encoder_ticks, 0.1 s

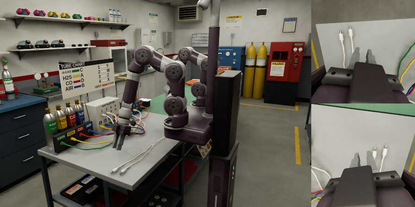R joints 3 -18 75 104 -67 24 131, 317 -287 80, 13 -38 -91, -95 -32 -1, 23. L joints 16 0 50 114 -80 20 137, 320 342 92, 9 38 -92, 97 -25 -1, 23. Torso joints 755. Base. Camera -385 1137 623, 49 -83 -28, -86 -50 -2
2086,1842,2897,3228,1290,2321,3538,23,2232,2048,2622,3349,1135,2275,3605,23,755,0,0,2048

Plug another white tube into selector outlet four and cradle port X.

2064,1861,2869,3296,1230,2338,3712,23,2327,1995,2742,3285,1086,2288,3649,23,751,0,0,2048
